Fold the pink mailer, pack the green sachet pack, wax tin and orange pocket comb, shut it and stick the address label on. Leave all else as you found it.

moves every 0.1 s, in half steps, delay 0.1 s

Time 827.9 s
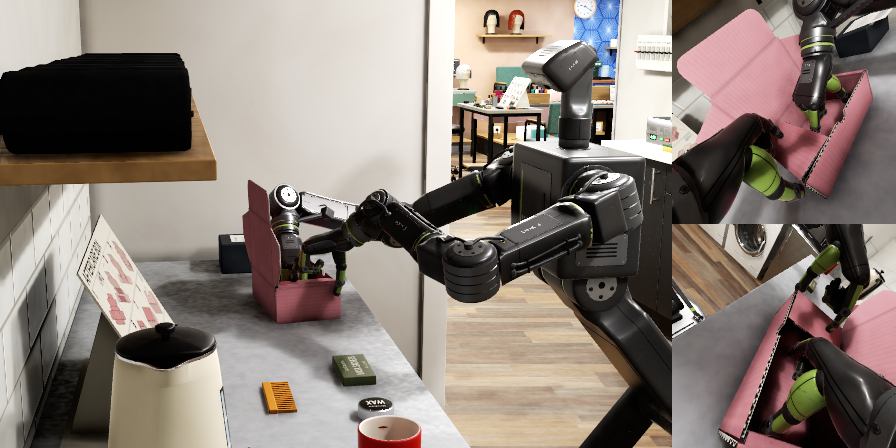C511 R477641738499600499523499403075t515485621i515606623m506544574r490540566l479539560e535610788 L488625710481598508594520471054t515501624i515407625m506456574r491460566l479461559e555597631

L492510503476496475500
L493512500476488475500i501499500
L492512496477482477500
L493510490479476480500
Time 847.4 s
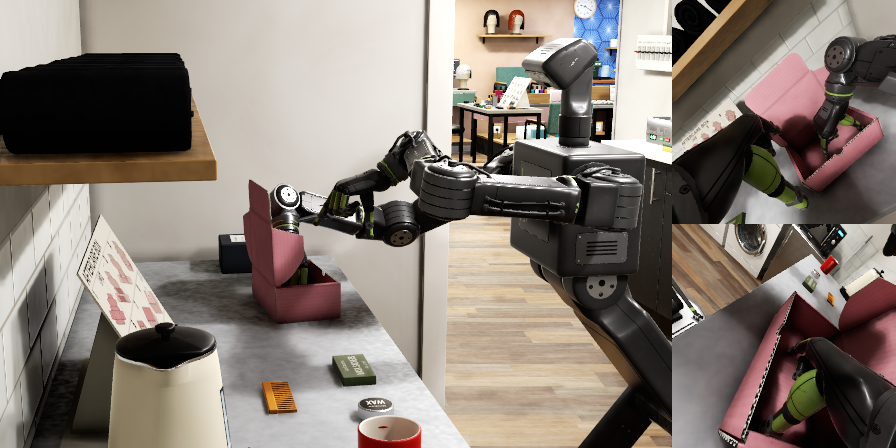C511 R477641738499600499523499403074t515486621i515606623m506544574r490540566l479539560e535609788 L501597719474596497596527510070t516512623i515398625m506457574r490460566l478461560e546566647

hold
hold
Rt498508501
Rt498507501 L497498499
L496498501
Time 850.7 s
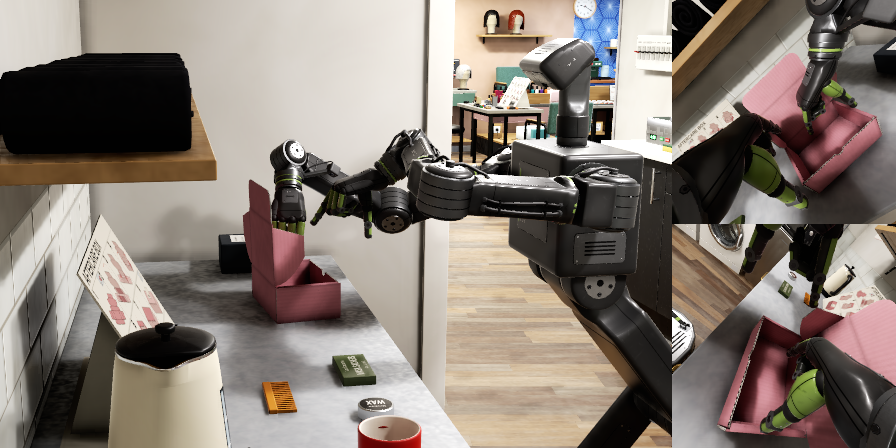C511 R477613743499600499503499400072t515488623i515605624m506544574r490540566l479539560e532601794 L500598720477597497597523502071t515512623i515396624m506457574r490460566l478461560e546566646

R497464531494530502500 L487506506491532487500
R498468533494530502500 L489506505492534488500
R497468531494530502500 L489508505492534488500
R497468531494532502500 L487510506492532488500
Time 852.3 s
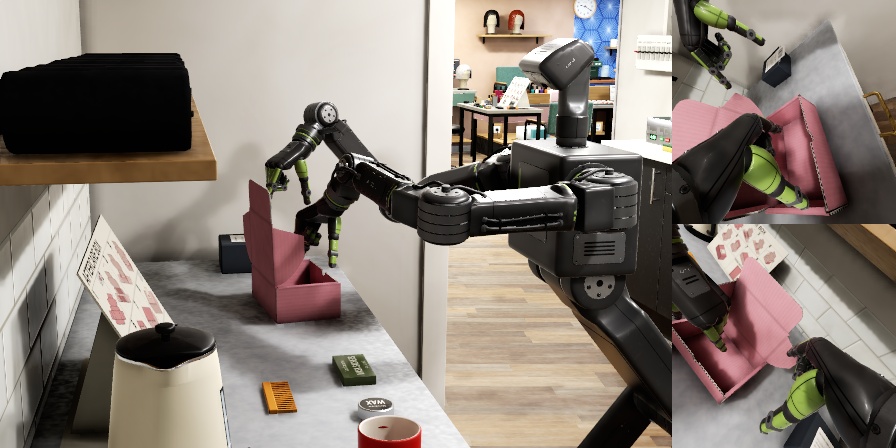C511 R470592769499599489422492438072t515488623i515606624m506544574r490540566l479539560e538598810 L487616727482598489553500415071t515512623i515396624m506457574r490460566l478461560e546577646

R453494506500514478500 L487582492499510503500
R446500498500506478500 L488578489
R444504490501500480500 L492566491
R456516489500496483500 L494552495
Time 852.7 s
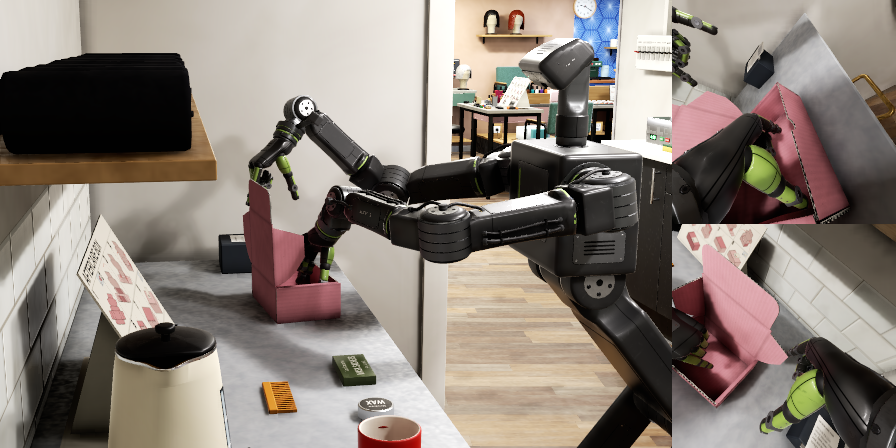C511 R461592770513598488415505448072t515488623i515606624m506544574r490540566l479539560e532588803 L484632726478597489544500410071t515512623i515396624m506457574r490460566l478461560e547586646

R479538490500498486500 L498538497
R495556493499500488500 L501530497
R504562495499500491500 L501530497
R504550495501500494500 L501534494
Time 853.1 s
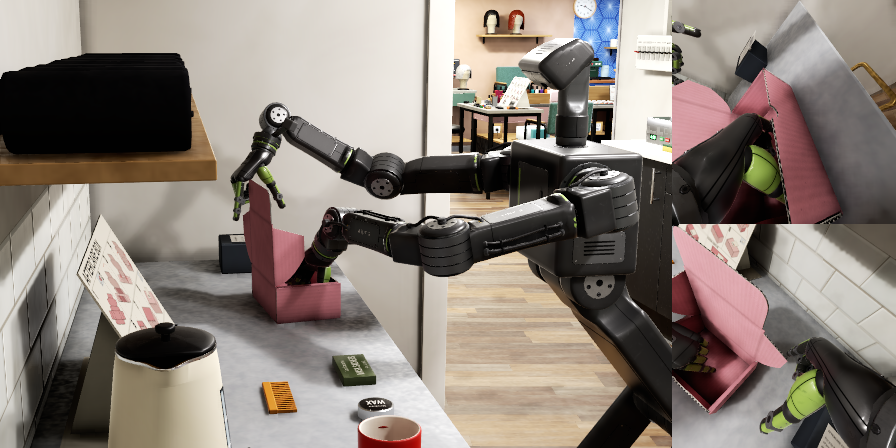C511 R455600768526596488417516447072t515488623i515606624m506544574r490540566l479539560e528582796 L483641725478597490544501410073t515514622i515396624m506457574r490460566l478461560e547590647

R499526496501500497500 L500534493t502496501i502497499
L499534491t503495502i503496499
Li503495498
Lt504493503i504494499
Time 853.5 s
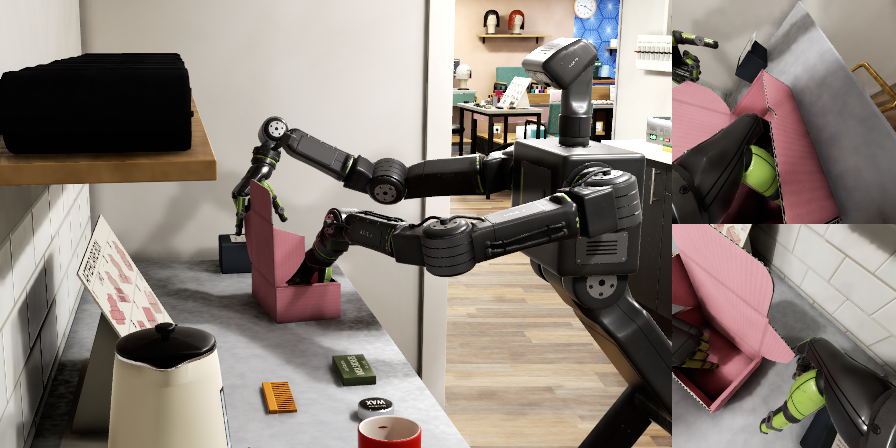C511 R456606768529595487417518447072t515488623i515606624m506544574r490540566l479539560e529585795 L483641726477597490544501410074t513516621i513398625m506457574r490460566l478461560e547591648

R499500498 Lt504493503
Lt504492503i504495499
Lt505491503i505497499
hold
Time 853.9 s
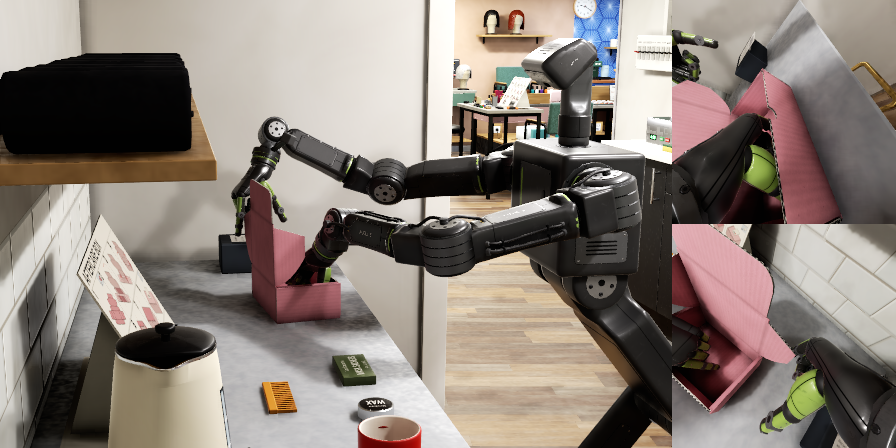C511 R455606768528595487417518447072t515488623i515606624m506544574r490540566l479539560e529585795 L483641726477597489544500410077t513516621i514392623m506457574r490460566l478461560e547591649

Lt505489504i504499500
Li504499500
Lt506487504
Lt506487504i504500500
Lt506486505i504501501
R517500503 Li503501501
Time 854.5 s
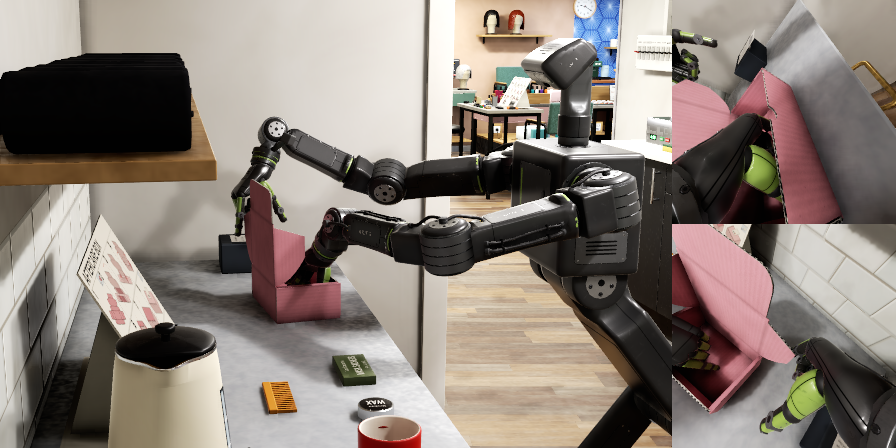C511 R455606768529595487417518447072t515488623i515606624m506544574r490540566l479539560e529585795 L482641726477597489544500410076t514516622i516392623m506457574r490460566l478461560e547591649

R537500508 Lt506485505i503502501
R550502512 Lt506485505
R553504510499500503500 Lt506485505i503504502
R552506501498498508500 Lt506484505i502505502
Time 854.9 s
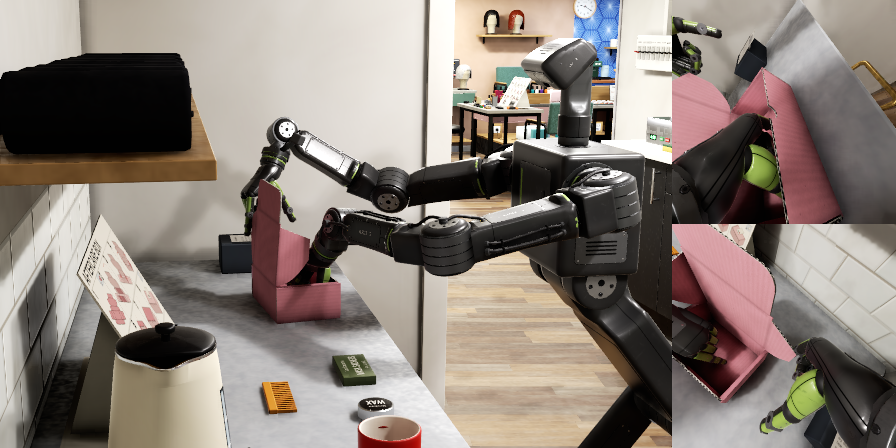C511 R462607770528595488417518447072t515488623i515606624m506544574r490540566l479539560e532592801 L482641725477597489544500410076t515514622i516391622m506457574r490460566l478461560e547591648

R551506489499498513500
R543506478499498520500i501498501 Li502506503
R533504470498498528500 Lt506483505i502507503
R524502464497498531500e536542524
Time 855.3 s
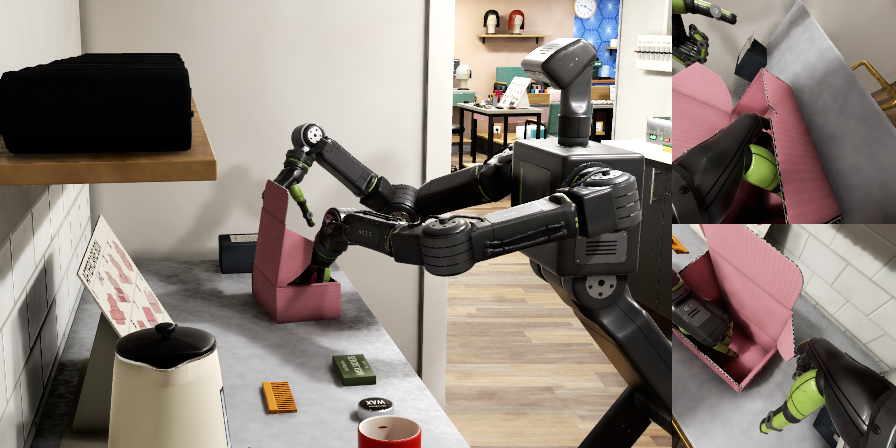C511 R472609769518598487416508447073t515488623i514607623m506544574r490540566l479539560e540604808 L482641726477597489544500410076t515514622i516391623m506457574r490460566l478461560e547591648

R516502460498500533500 Lt506482505i502507503
R509504460497500531500 Lt507481505
R503506459495500532500i502499500 Li502508503
R497510456495502532500i502500500 Lt507480505
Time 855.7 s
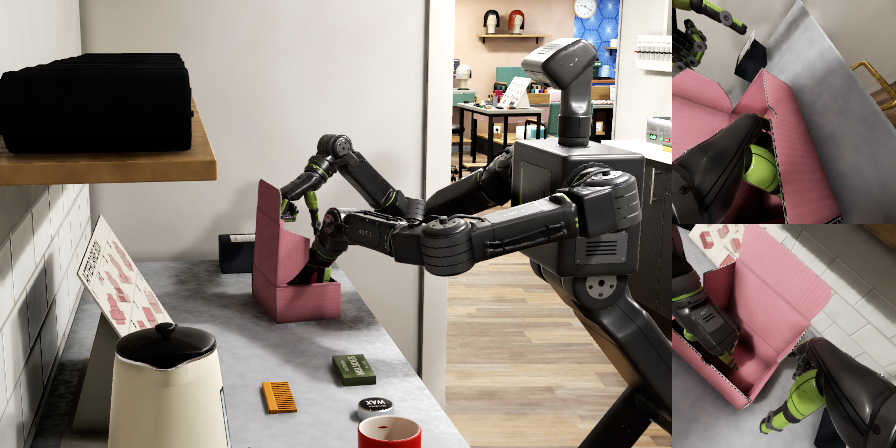C511 R476610760490598484417483447072t515488623i514604624m506544574r490540566l479539560e549615812 L482641726477597489544500410075t514515622i515392623m506457574r490460566l478461560e547591649

R492512452496502529500 Li502509503
R487514453496500522500i503503500 Lt508479505
R485516457495500513500 Li503510504
R480514463496500508500i502503499 Lt508478505
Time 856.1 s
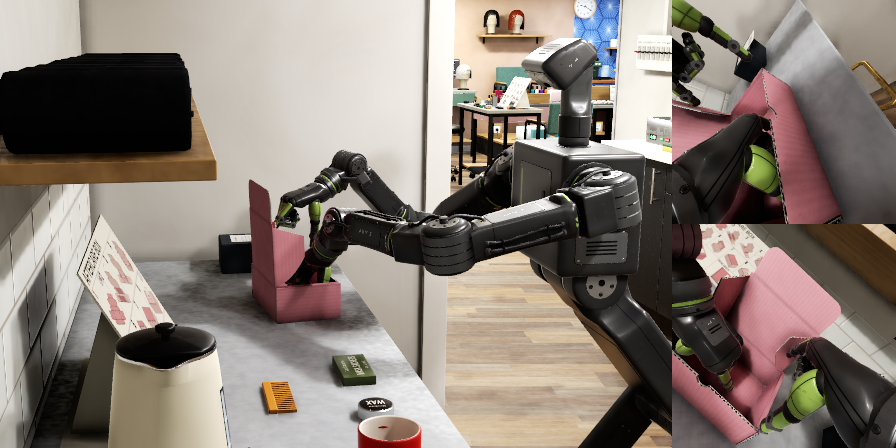C511 R474612752472594482421467449071t515488623i515603624m506544574r490540566l479539560e552621810 L482641726477597489544500410075t514515622i515392623m506457574r490460566l478461560e547591649

R474512469 Li503511504
R479506480i501503499 Li502512504
Ri500503499 Lt508478505
R498500497 Li502512504
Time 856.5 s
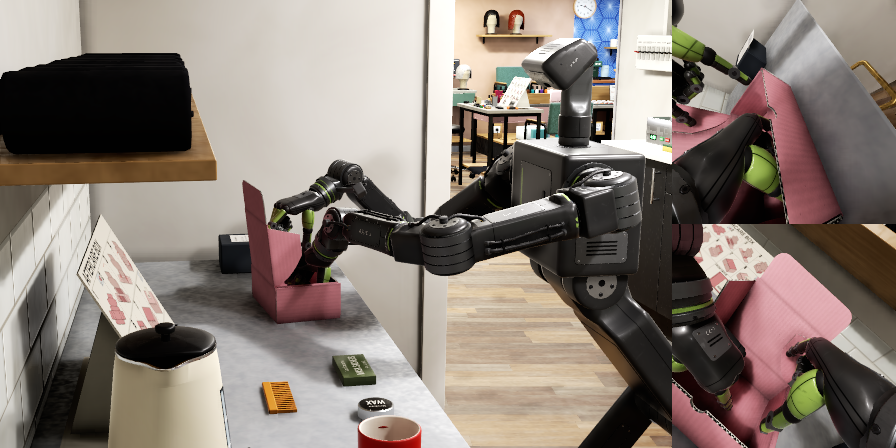C511 R470614745469593480422463450072t515488623i516605624m506544574r490540566l479539560e550623805 L482641726477597488544499410075t514514622i515392623m506457574r490460566l478461560e547591649

Lt508477505i502513504
Ri500502499
Ri500501499 Li503514504
Ri499500500 Lt509476505
Ri499499500 Li503515505
R517496508i499497501
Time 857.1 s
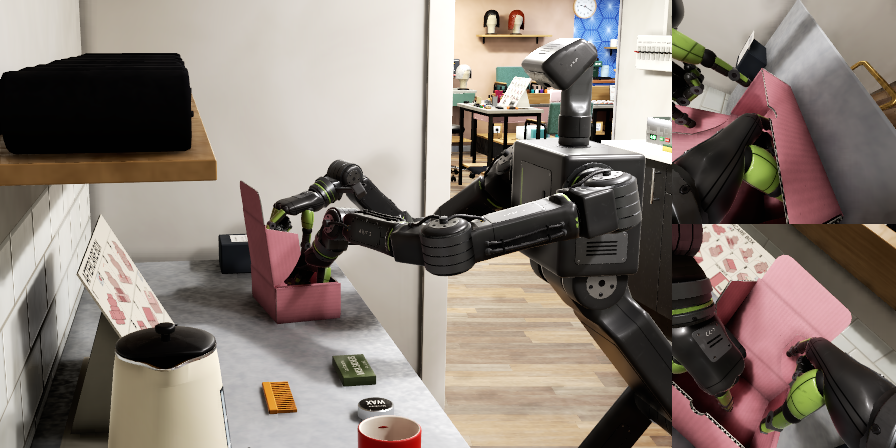C511 R470614745469593480422463450072t515488623i516605624m506544574r490540566l479539560e550623805 L482641726477597489544500410075t515514622i515392623m506457574r490460566l478461560e547591649

R540492519i500496501
R552492523i500496501 Lt508475505i502515504
R555488520i500497501 Lt508475505
R551474518504500495500i500497501
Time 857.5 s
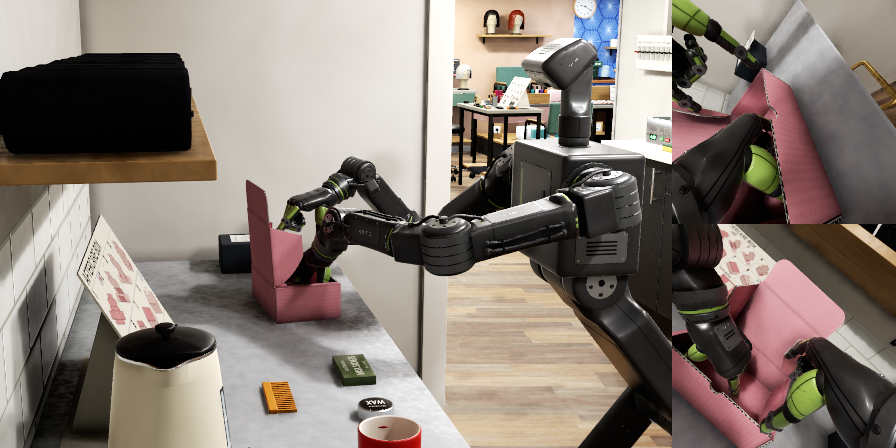C511 R479612749468593480422463450069t515488623i515599625m506544574r490540566l479539560e554624810 L482641726477597489544500410074t515514622i515393623m506457574r490460566l478461560e547591649

R545454520505504489500i500504499
R537436518507506486500i500507498 Lt508475505
R530430516509506484500 Li502516505
R518452509507504488500 Lt509474506
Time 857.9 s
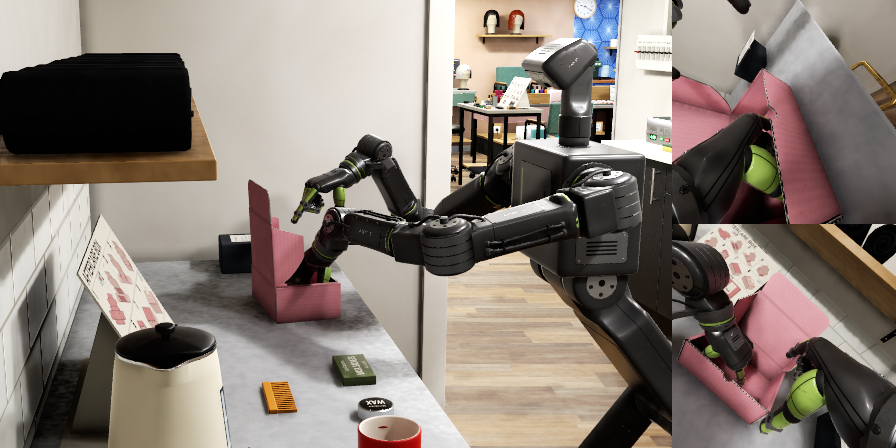C511 R489601754475595485418470451071t515488623i515604624m506544574r490540566l479539560e553618814 L482641725477597489543500410074t515514622i515393623m506457574r490460566l478461560e547591648

R506480501
R499498498 Lt508475505
Lt508476505i502516504
R497500499
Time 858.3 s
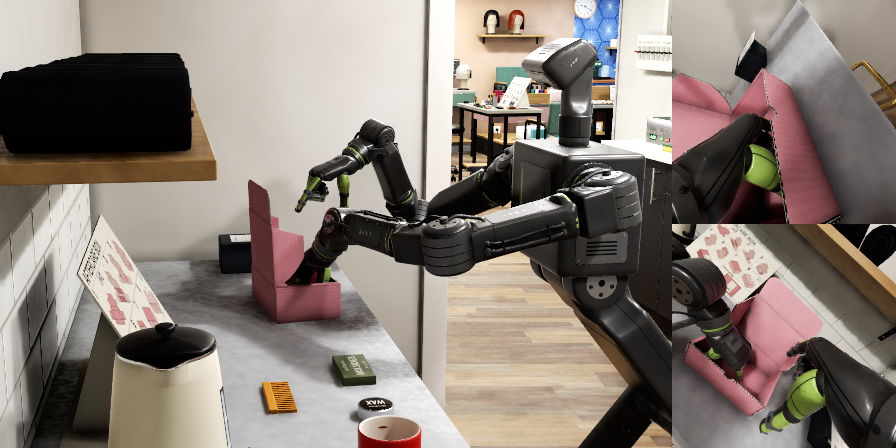C511 R491597755478597487416474452072t515488623i515605623m506544574r490540566l479539560e548613814 L482641726477597489543500410073t515513623i515395624m506457574r490460566l478461560e547591648

hold
R494500499
R493500497
R493500497
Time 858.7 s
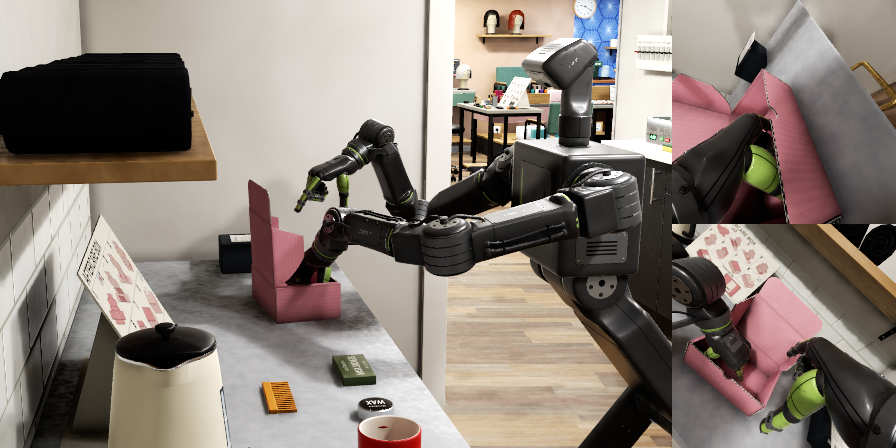C511 R490597755478597487416474452072t515488623i515605623m506544574r490540566l479539560e548613814 L482641726477597489543500410073t515514623i515394624m506457574r490460566l478461560e547591648

hold
hold
hold
Lt509475505
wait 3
Lt509476505
hold
hold
Li503515504
Lt509477505i503514503
hold
hold
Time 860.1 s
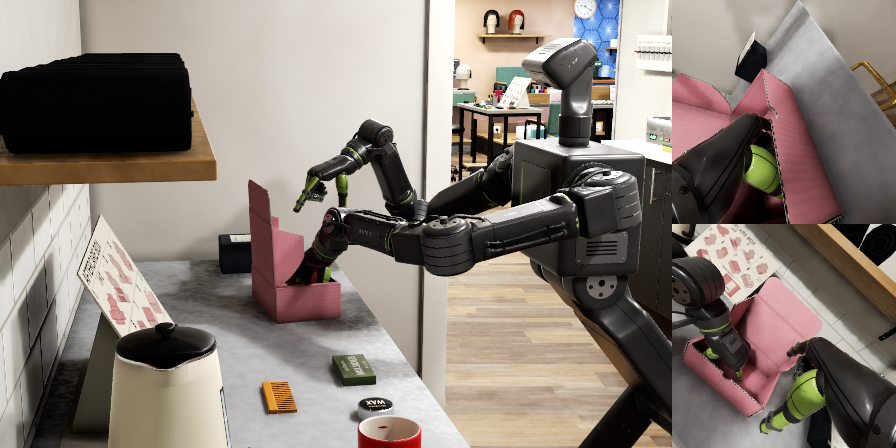C511 R490597755478597487416474452072t515488623i515605623m506544574r490540566l479539560e548613814 L482641726477597489543500410073t515514623i515394623m506457574r490460566l478461560e547591648

hold
hold
R488470489501504497500 Lt508478505
R474440479502508496500
R469428475502510496500
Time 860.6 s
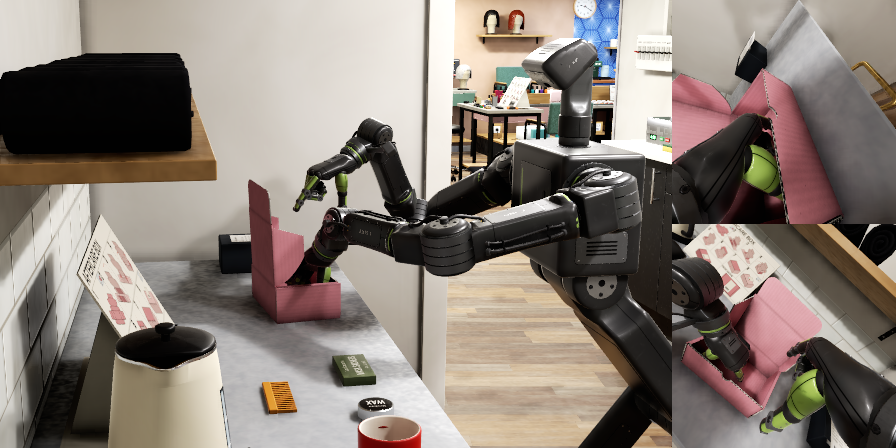C511 R488592753479597488415475453072t515488623i515605623m506544574r490540566l479539560e542608810 L482641726477597489543501410073t515514622i515394623m506457574r490460566l478461560e547591648

R470430474502510496500 Li502514504
R471428476502510496500e457428469
R472434480502508496500e466428475
R482460488e482454488
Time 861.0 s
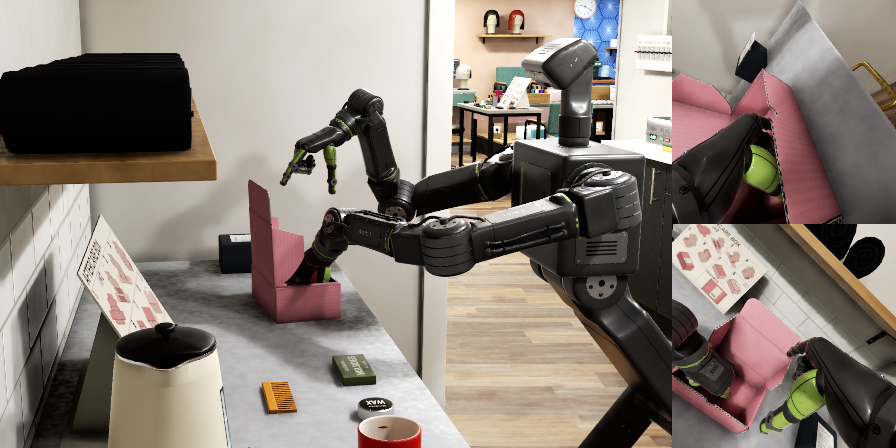C511 R483579749481598491412479459072t515488623i515605623m506544574r490540566l479539560e535597804 L482641726477597489543501410073t515514622i515394624m506457574r490460566l478461560e547591648

R494488495500502500500e495488496 Lt508479505
hold
hold
hold
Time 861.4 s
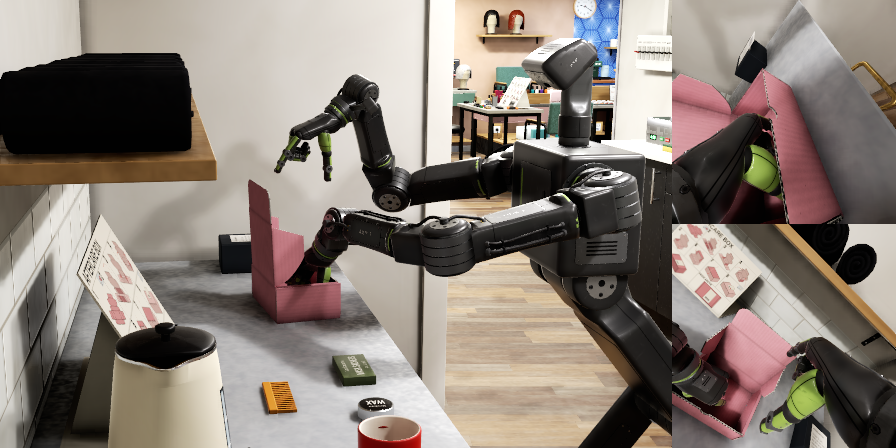C511 R481574747481598492410480460072t515488623i515605623m506544574r490540566l479539560e532591802 L482641726477597489543501410073t515514622i515395624m506457574r490460566l478461560e547591648

hold
hold
R497502499 Lt509479505
hold
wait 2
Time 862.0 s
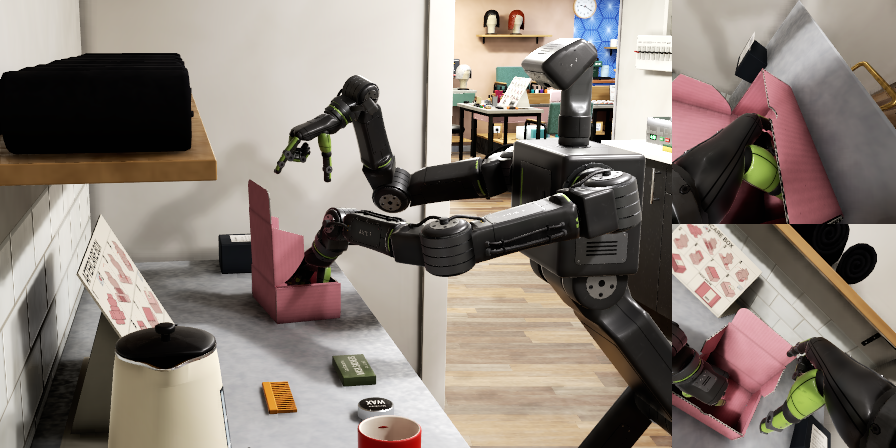C511 R481574747481598492410480460072t515488623i515605623m506544574r490540566l479539560e532591802 L482641726477597489543500410073t515513623i515394624m506457574r490460566l478461560e547591648

Lt509478505
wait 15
Lt509477505
hold
hold
hold
hold
hold
hold
hold
hold
hold
Li503514504
hold
hold
Lt508478505
hold
hold
hold
hold
hold
hold
hold
Li502514504
Lt508477505
Li502514503
hold
hold
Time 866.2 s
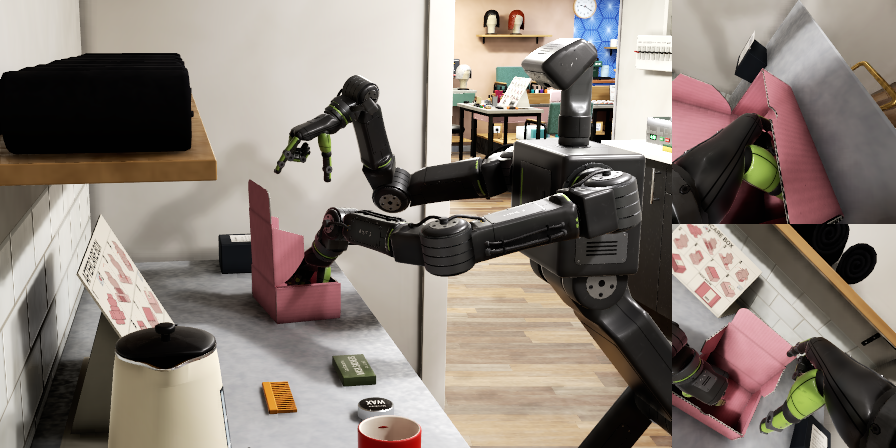C511 R481574747481598492410480460072t515488623i515605623m506544574r490540566l479539560e532591802 L482641726477597489543500410073t515514623i515395624m506457574r490460566l478461560e547591648

hold
Rm500499500
Ri502501500m499500510r500500503
Ri504501501m498511532r499499520l502496510
Ri505500501m498540547r497523548l500507535
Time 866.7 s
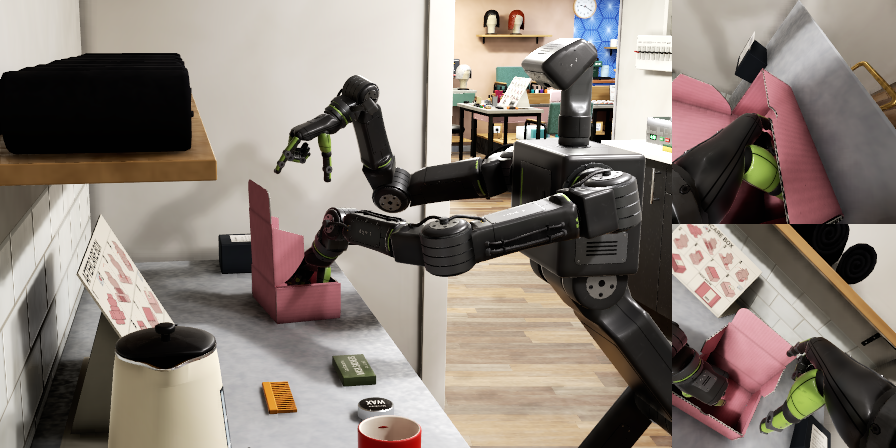C511 R481574747481598492410480460073t515488623i517607624m505544589r490538573l479537563e532591802 L482641726477597489543500410073t515514623i515394623m506457574r490460566l478461560e547591648

Rm499553538r496550550l495538547
Rm500546516r498564529l491566528
Rm500526501r500537508l494551507
Rm500512499r501517498l498526494
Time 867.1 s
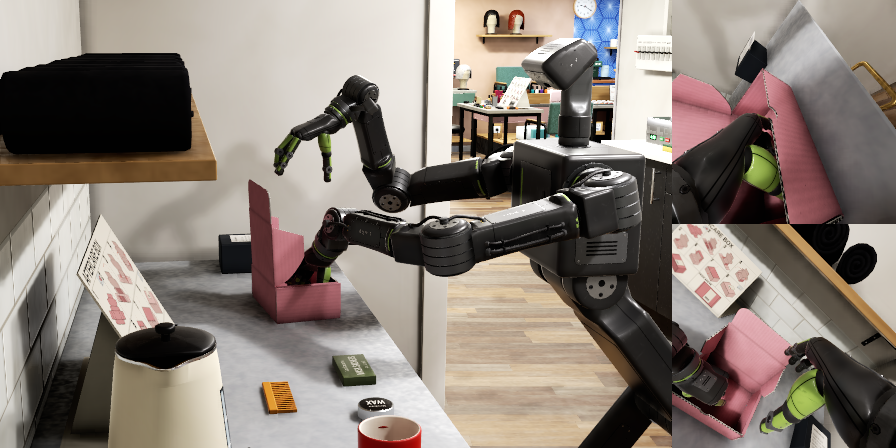C511 R481574747481598492410480460096t515488623i521606624m504599626r487595624l473588608e532591802 L482641726477597489543500410073t515514623i515394623m506457574r490460566l478461560e547591648

Rr500508498l500509496
Rl500505497
hold
R474492494500498500500
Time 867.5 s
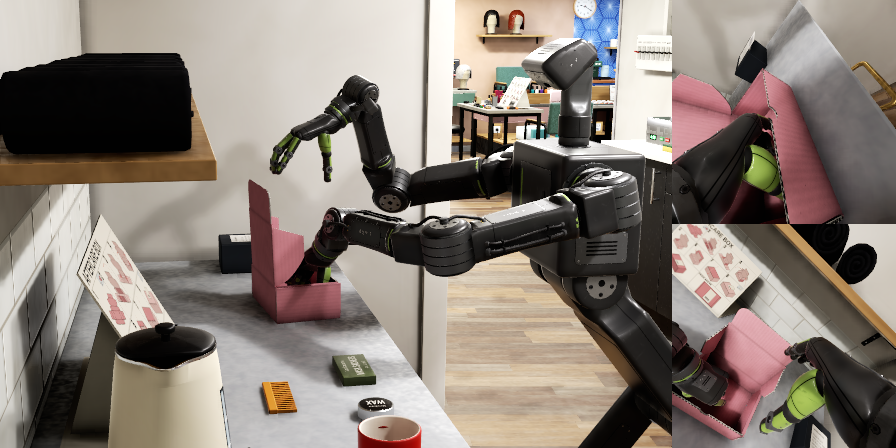C511 R481574747481598492410480460096t515488623i521606624m504606625r487606622l472602603e532591802 L482641726477597489543500410073t515514623i515394623m506457574r490460566l478461560e547591648

R435480484500496500500
R417484477500496500500
R420498475500496500500
R433518476
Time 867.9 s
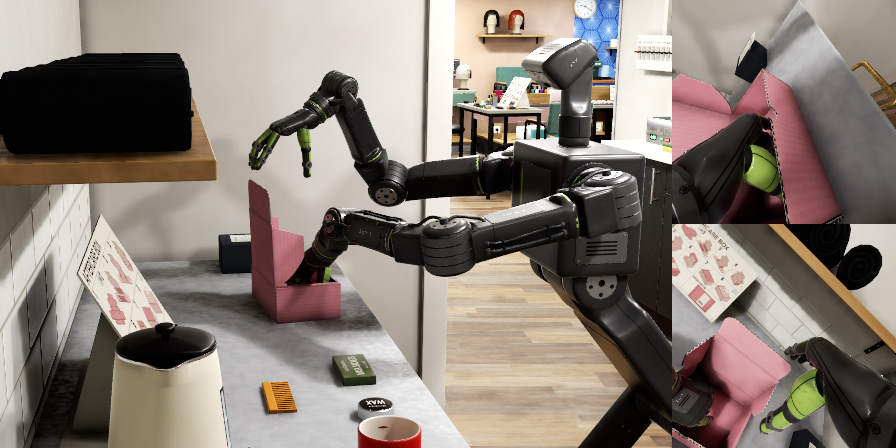C511 R468571744482598491411480458096t515488623i521606624m504606626r487607621l472602603e529586797 L482641726477597489543500410073t515514623i515394623m506457574r490460566l478461560e547591648

R449536479
R459546479
R462548480
R462548480
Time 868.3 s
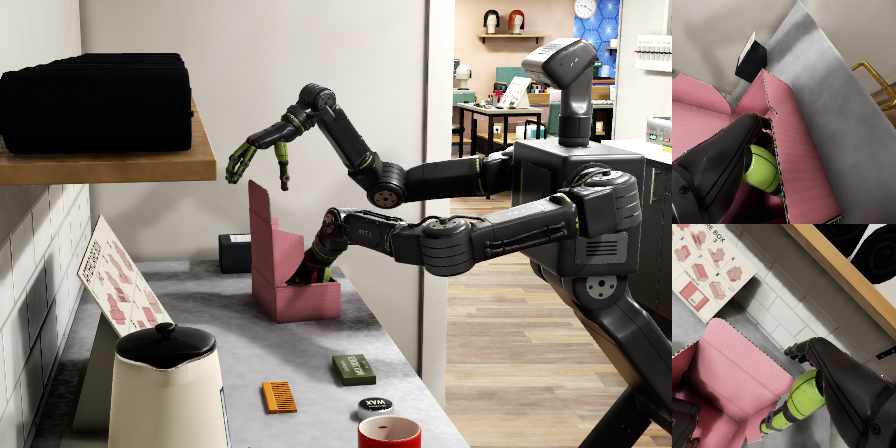C511 R456580738482598491412480457096t515488623i521606624m504606626r487607621l472603603e528588790 L482641726477597489543500410073t515514622i515394623m506457574r490460566l478461560e547591648

R461550478
R466548479
R475544485
R488542493
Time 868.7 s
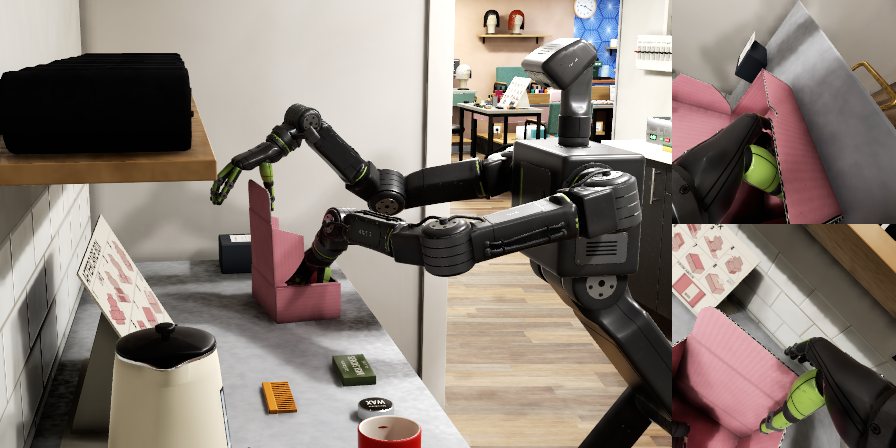C511 R449589735482598491412480458096t515488623i521606624m504606626r487607621l472603603e528590787 L482641726477597489543500410073t515514623i515394623m506457574r490460566l478461560e547591648

R500538500
R509532503 Lt507477505
R518524505
R523520509
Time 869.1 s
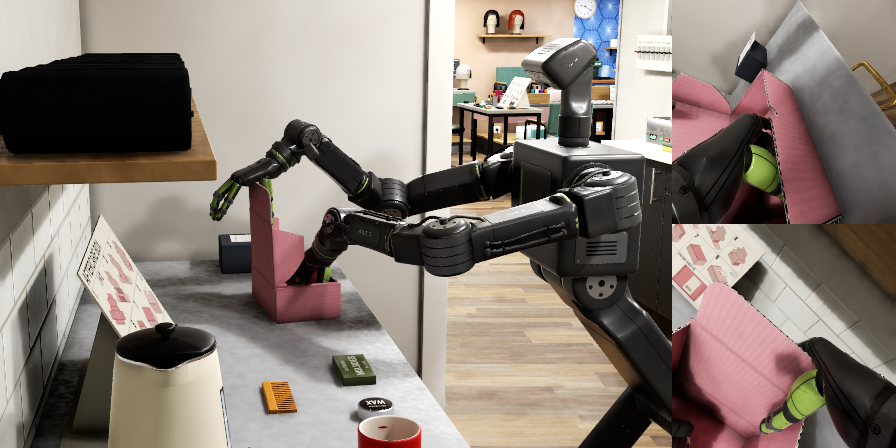C511 R450597734481598491412479458096t515488623i521606624m504606626r487607621l472603603e529596788 L482641726477597489543500410073t515514622i515394623m506457574r490460566l478461560e547591648

R528524510
R530528511
R530534511500500500500
R520530508497500509500
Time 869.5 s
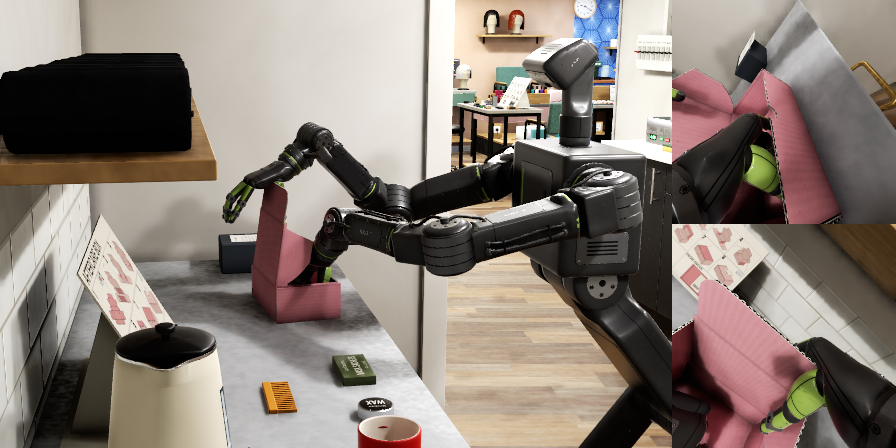C511 R458599737480597490412478458096t515488623i521606624m504606626r487607621l472603603e533602794 L483641725477597489544500410072t514513623i515394623m506457574r490460566l478461560e547591648

R509536503490500521500
R502540499486500529500
R496544498487500531500
R503532501488498528500 Li503514504
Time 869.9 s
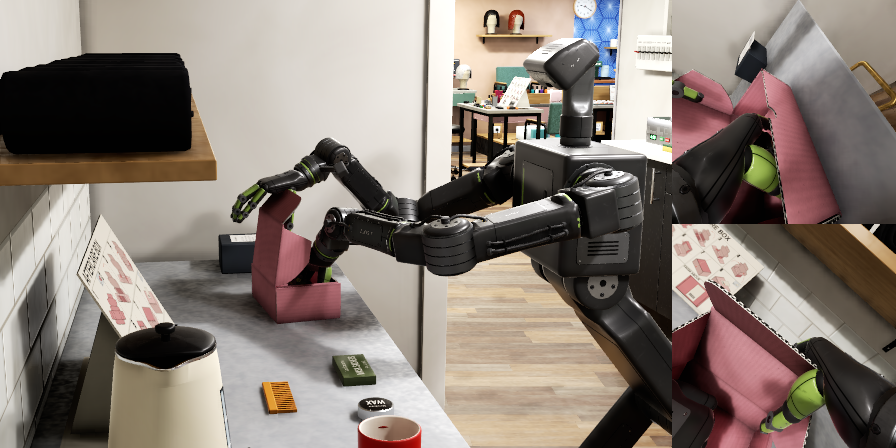C511 R460602737464592483417460460096t515488623i521606624m504606626r487607621l472603603e538610799 L483641725477597489544500410072t514513623i515395623m506457574r490460566l478461560e547591649

R518514505489500520500
R527500508493502512500
R531488510496504505500t501501500
R531480510
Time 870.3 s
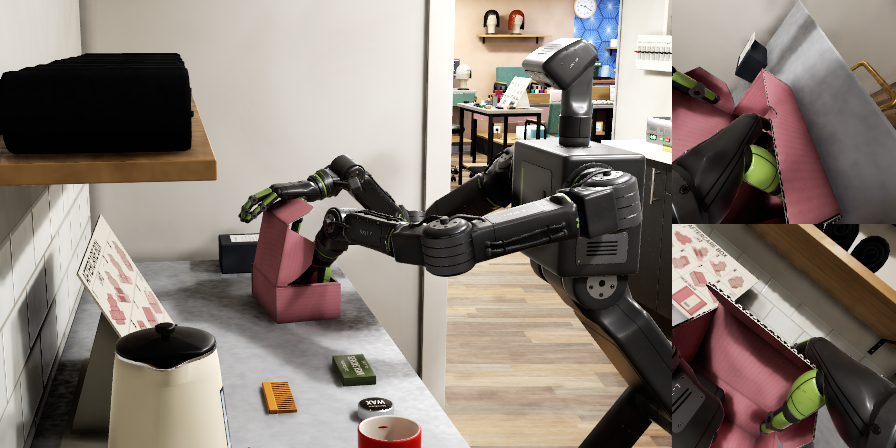C511 R464603738453585477423447463096t515488623i521606624m504606626r487607621l472603603e546618804 L483641725477597489544501410072t514513623i515395624m506457574r490460566l478461560e547591648

R532478512498504501500 Lt507478504
R531478513499506503500t500499500
R532476512 Lt507479504
R534480511499502503500
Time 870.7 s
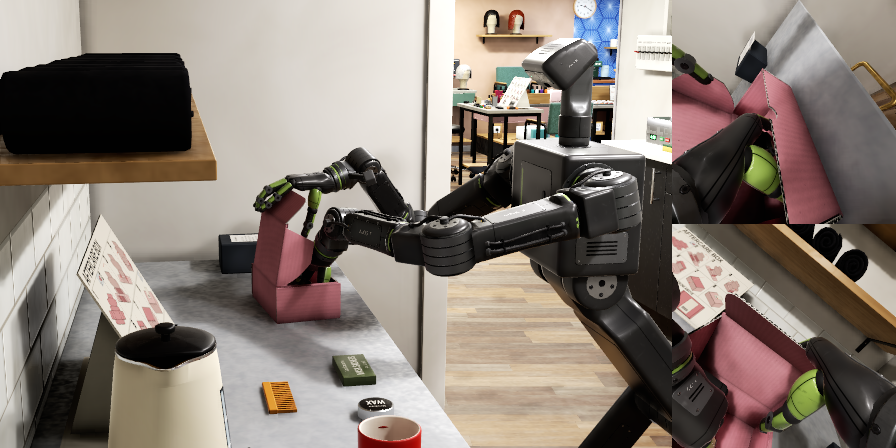C511 R471598741450584478423446467096t516488623i521606624m504606626r487607621l472603603e548619807 L482641726477597489544500410072t514513623i515396624m506457574r490460566l478461560e547591648

R537484511498502504500i501500500 Lt507480504
R533500509497500507500e525508526 Lt507481504
R524518508497500509500 Lt507482504
R511534505495500511500 Lt506483504
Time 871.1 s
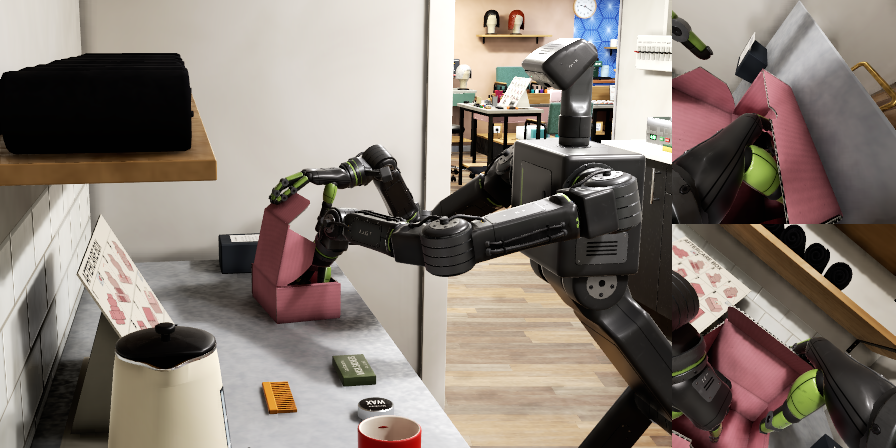C511 R479596744447581477425442468096t515487623i521606624m504606626r487607621l472603603e552619812 L482641726477597490544501410072t514514622i515396624m506457574r490460566l478461560e547591648

R497540499495500513500 Lt506484504
R488548496495500513500 Lt506486503
R478552493495500511500 Lt506487503
R469554490496500508500i499496502m500496501
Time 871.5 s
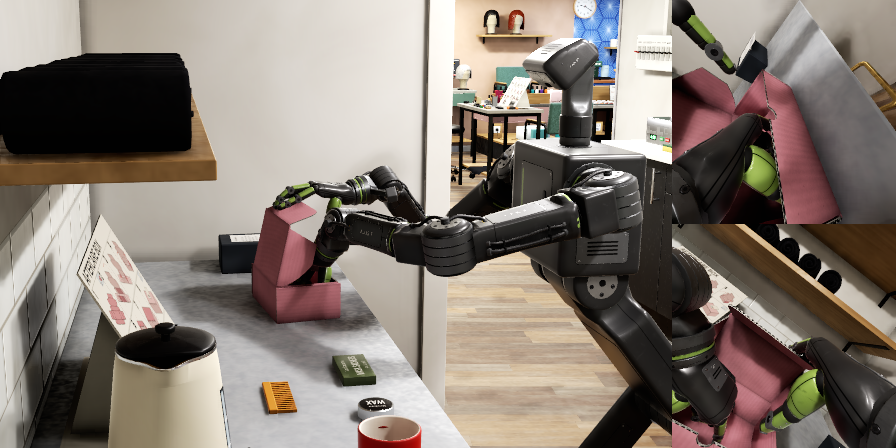C511 R479602744437573473433431472096t515487623i522610623m504611624r487608621l472603603e561627814 L483641726476597489544501410073t513514622i515396624m506457574r490460566l478461560e547591648

R463558489497500507500i499494502m500493501r501498501
R469556490500500500500i499491503m500491502r501496502
Ri499488505m500488503r501493503 Li504513503
Ri500485506m500484504r501490503
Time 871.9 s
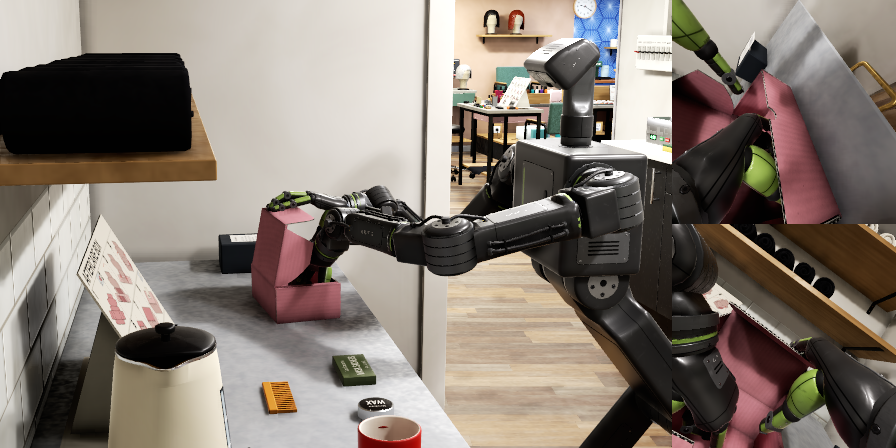C511 R475605742429564470441423475096t515487623i521615620m504616622r487614619l472604603e566632811 L483641726476597489544501410072t513514622i514396624m506457574r490460566l478461560e547591649

Ri500482506m500482504r501488504
Ri500481507m500480505r501488504
Ri500481506m500480504r501488504
Ri500481506m501479504r501488503
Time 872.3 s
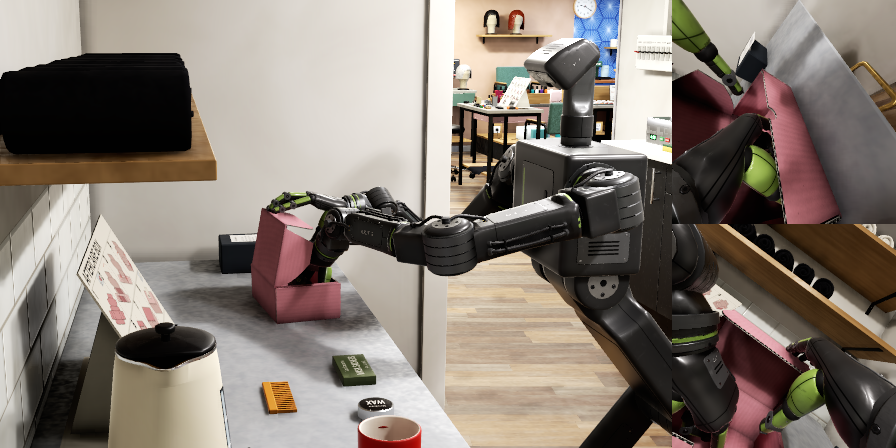C511 R475605742429563470442423475096t515487623i521611622m504613623r487610621l472604603e566633811 L483641726477597489544501410072t513514622i515396624m506457574r490460566l478461560e547591649

Ri500481506m501479504
Rm501479503r501490502
Ri499483505m500479503 Li505513504
Ri499484504m500479503
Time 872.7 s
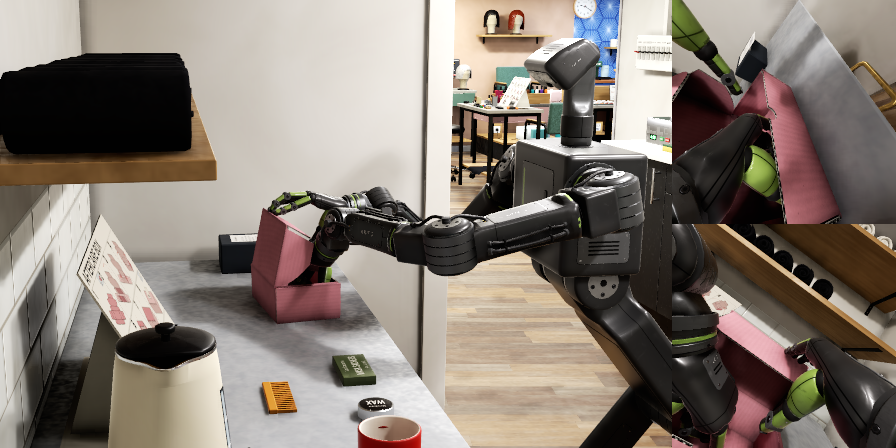C511 R475605742428563470442422475096t515488623i521606624m504609625r488605622l472604603e566633811 L483641726477597489544501410072t513513622i515396624m506457574r490460566l478461560e547591649

Rr501494502 Lt506488503
Rm501479502r501495501
R485544496
R492532498507500478500r501496501
R504514502510500472500i500485504m501478502
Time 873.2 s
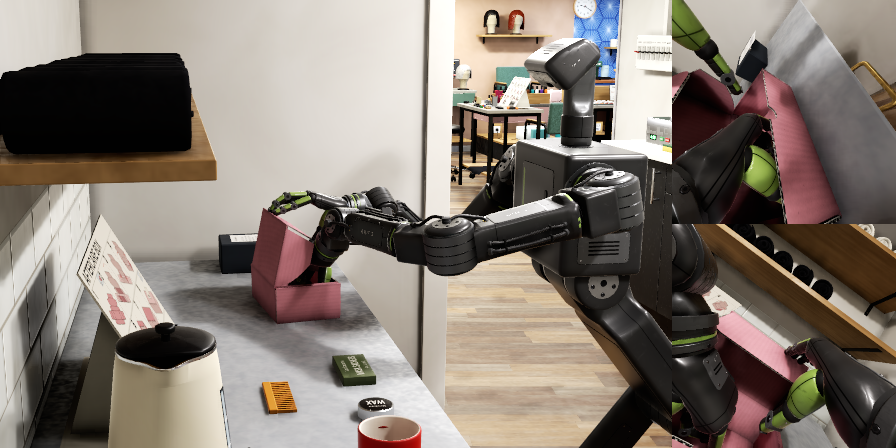C511 R475604742428563470443422475096t516488623i521605624m504609625r488604622l472604603e566633811 L483641726477597489544501410072t513513622i515396624m506457574r490460566l478461560e547591649

R509498503510500469500r500498501
R512486504511500470500
R512486504509500477500i500491502r500503499 Lt506488503
Ri500495501m501488500r500504499
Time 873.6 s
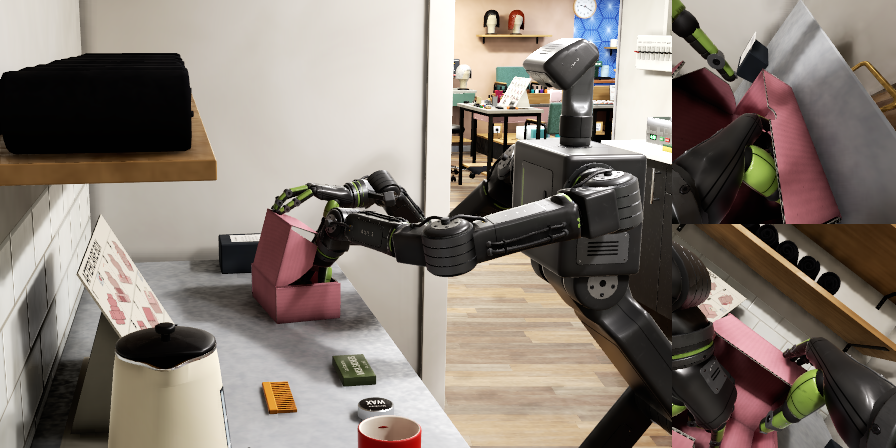C511 R479600743438574474432433471094t516488623i521596627m504597627r488602623l472604603e559625814 L482641726476596489545501411072t513514622i516397624m506457574r490460566l478461560e547591648

Ri500501500m500494500r500504499
Ri500504499m500498500
Ri500506498m499500500r500502499 Li503512503
R494508499i500507498m500501500
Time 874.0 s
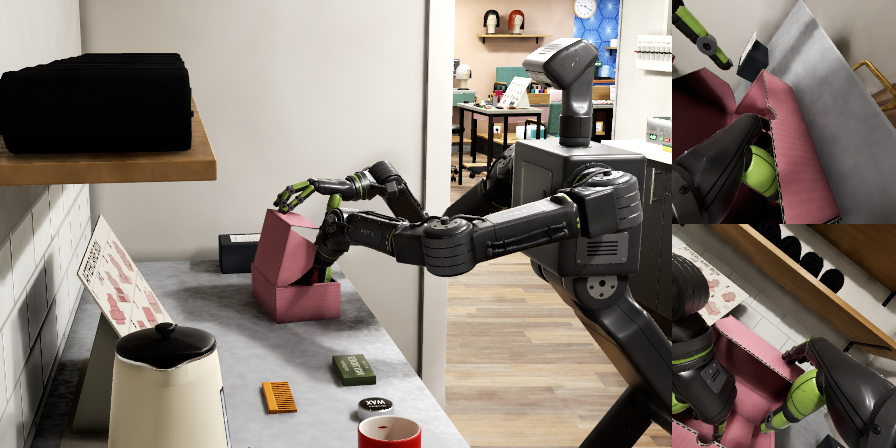C511 R480600744440576474430435470093t515487623i521595627m505595627r488606622l472604603e559625814 L482641726475596489544501410072t513514622i516397624m506457574r490460566l478461560e547591648

R494494499503500493500i500508498m500502500
R494468499505500487500i500508497m500503500
R498446501506502484500i500506498m499503500 Lt505488503
R506436505508502483500i500503499m499503499
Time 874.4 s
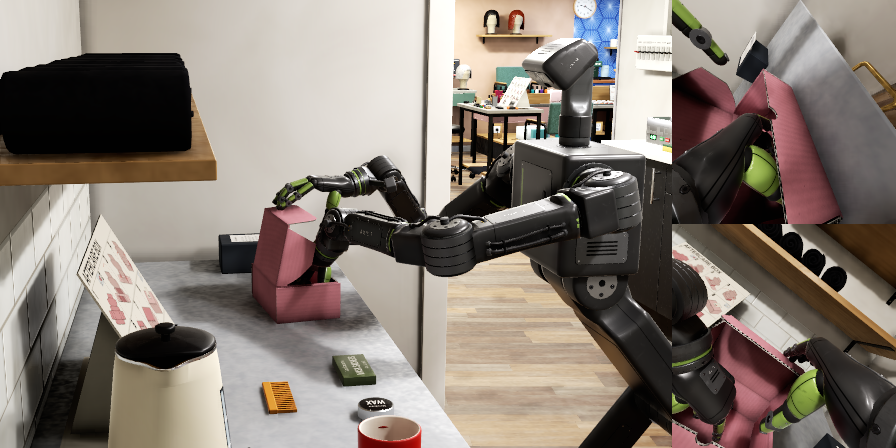C511 R480597744444579476427439469096t515487623i521603625m505600626r488607621l472603603e555622814 L482641726476597490544501410073t514514622i516397624m506457574r490460566l478461560e547591648

R515434511506502481500m500504499
R524432520506502481500m500504499
R522448519505502487500 Li502512503
R511476509
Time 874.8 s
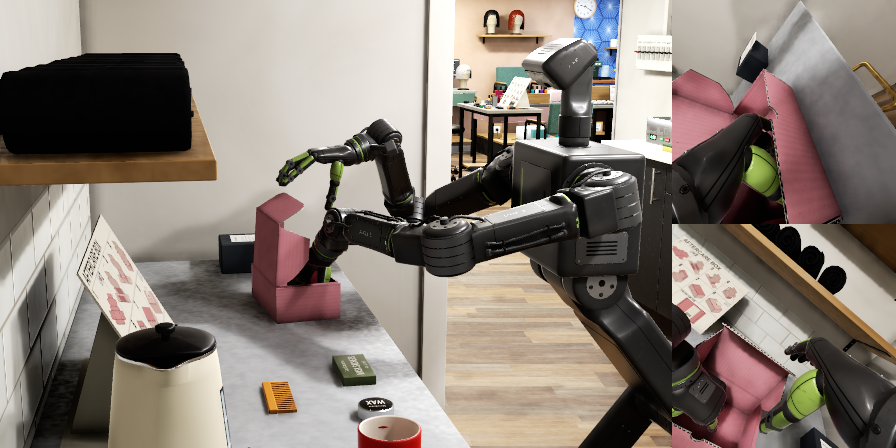C511 R484583747455587481419451467096t516488623i521606624m504605625r488607621l472603603e544609812 L482641726477597490544501410073t514514622i516397624m506457574r490460566l478461560e547591648

Rm500501500
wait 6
Lt505489503
hold
hold
hold
